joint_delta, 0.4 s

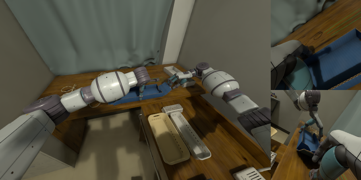R joints 79 50 -35 62 123 -89 -84, 779 -407 145, 5 47 -88, 9 88 47, 21, tips 21 34 153, 29 75 153, 6 76 152. L joints 99 17 -77 99 34 -93 79, 758 -118 133, 1 0 -100, -100 -9 -1, 119, tips 18 8 152, 28 -131 151, 4 -132 154. Torso joints 409. Base. Head -9 40. Camera 227 -13 611, 76 -11 -64, -15 -99 0

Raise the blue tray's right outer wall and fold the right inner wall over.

R536497451575444512559509t500500500i501509502m500509503 L500496501496504502498485t503472502i501529505m501519502 T499 B500500501
